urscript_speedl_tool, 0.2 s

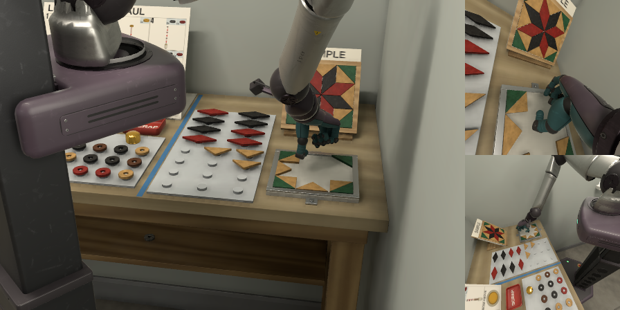R 176 580 1120, 4 100 3, 63 -4 77, 22, tips 17 21 106, 17 72 108, 6 43 74, -10 40 66, -22 39 59. Base. Camera 608, 0 46 89, 100 0 0

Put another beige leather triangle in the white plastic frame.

speedl(in_tool([0.154, -0.141, -0.005, 0.06, 0.03, -0.87]), a=5)
rq_move(196)
set_thumb([0.000, 0.000, 0.000])
set_index([0.000, 0.000, 0.000])
set_middle([0.000, 0.000, 0.000])
set_ring([0.000, 0.000, 0.000])
set_little([0.000, 0.000, 0.000])
set_base([0.000, 0.000, 0.00])
